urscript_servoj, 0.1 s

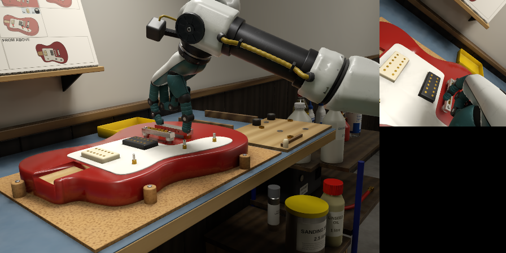R joints 29 -5 86 -24 -83 29, 574 -251 105, 0 0 -100, 85 -53 0, 46, tips 15 4 123, 15 86 122, 6 44 74, -10 40 66, -22 39 60. Torso joints 441. Base. Camera 343 369 258, 29 -93 -24, -96 -29 -4
servoj([0.5104, -0.0886, 1.5018, -0.4197, -1.4474, 0.5070])
rq_move(133)
set_thumb([0.015, 0.004, 0.123])
set_index([0.015, 0.086, 0.122])
set_middle([0.006, 0.044, 0.074])
set_ring([-0.010, 0.040, 0.066])
set_little([-0.022, 0.039, 0.060])
set_torso([0.441])
set_base([0.000, 0.000, 0.0000])

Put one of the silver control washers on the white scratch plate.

servoj([0.4582, -0.0193, 1.5765, -0.3979, -1.4979, 0.5755])
rq_move(173)
set_thumb([0.016, 0.015, 0.108])
set_index([0.016, 0.075, 0.107])
set_little([-0.021, 0.039, 0.060])
set_base([0.000, 0.000, -0.0001])
